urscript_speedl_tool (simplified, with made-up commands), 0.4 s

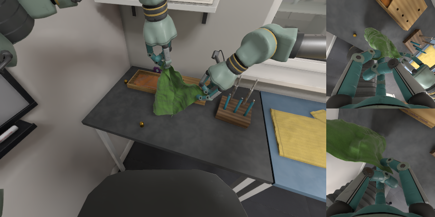R 134 363 407, -49 86 17, 81 52 -28, 14, tips 0 28 103, 8 3 145, -8 3 146. L 5 256 441, 15 98 16, 64 -22 73, 14, tips 0 -29 102, 8 -3 146, -8 -3 146. Base. Head -1 47. Camera 565, 0 74 68, 100 0 0

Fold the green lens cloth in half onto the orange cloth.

right: speedl(in_tool([-0.024, -0.002, -0.051, -0.39, -0.01, 0.01]), a=5)
right: rq_move(255)
right: set_thumb([0.000, 0.000, -0.002])
right: set_index([0.000, 0.000, 0.000])
right: set_middle([0.000, 0.000, 0.000])
left: speedl(in_tool([0.010, -0.028, 0.019, 0.16, -0.12, 0.82]), a=5)
left: rq_move(255)
left: set_thumb([0.000, 0.001, -0.003])
left: set_index([0.000, 0.000, 0.000])
left: set_middle([0.000, 0.000, 0.000])
set_base([0.000, 0.000, 0.000])
set_head([0.00, 0.00])
